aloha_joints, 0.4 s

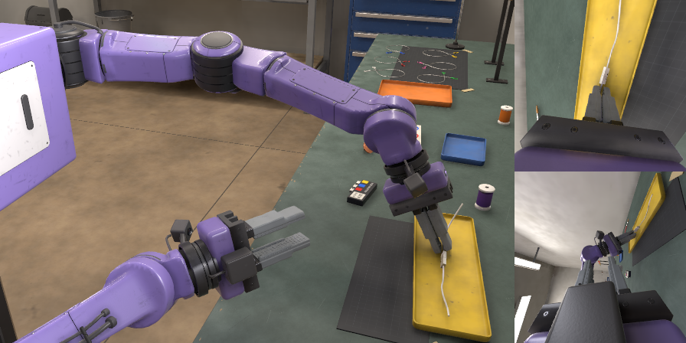R joints 28 30 135 109 4 12 -71, 585 9 980, 71 69 13, 24 -6 -97, 30. L joints 92 19 73 40 83 59 -82, 779 201 874, 50 -11 -86, -87 -6 -50, 6. Torso joints 685. Camera 731 -574 1381, -29 84 -47, 95 32 0
[1.599, 0.324, 1.281, 0.696, 1.447, 1.028, -1.428, 0.06, 0.495, 0.528, 2.364, 1.908, 0.074, 0.207, -1.236, 0.32, 0.685]

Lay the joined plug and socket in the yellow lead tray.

[1.708, 0.427, 1.254, 0.891, 1.409, 1.085, -1.351, 0.27, 0.493, 0.529, 2.366, 1.914, 0.073, 0.209, -1.237, 0.32, 0.684]
